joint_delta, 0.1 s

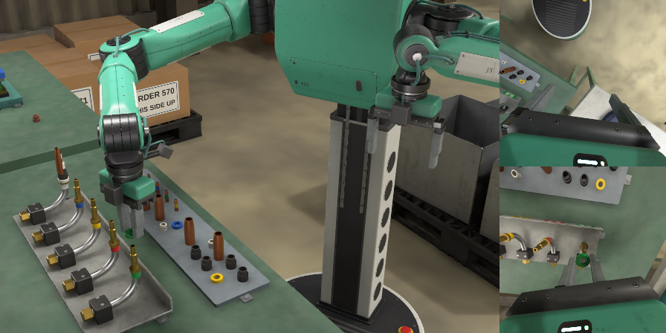R joints 80 24 -84 68 -99 88 -129, 727 -152 183, 1 0 -100, 13 99 0, 27. L joints 90 65 -76 131 99 -100 66, 426 283 331, 0 0 -100, 0 100 0, 110. Torso joints 739. Base. Camera 1501 606 884, -75 -47 -47, -52 85 -1

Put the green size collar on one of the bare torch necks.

R496494498490496493496473 B500500500
